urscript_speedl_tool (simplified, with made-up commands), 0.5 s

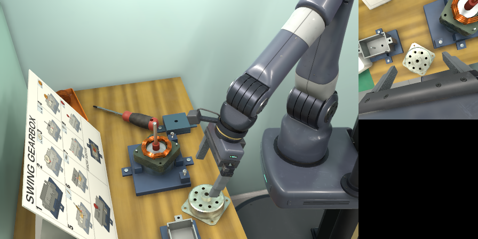R 58 682 637, -33 94 -6, -21 -2 98, 110. Base. Camera 791, -1 63 77, 100 1 0

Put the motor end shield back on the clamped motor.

speedl(in_tool([-0.021, -0.013, 0.037, 0.00, 0.00, 0.00]), a=5)
rq_move(1)
set_base([0.000, 0.000, 0.000])
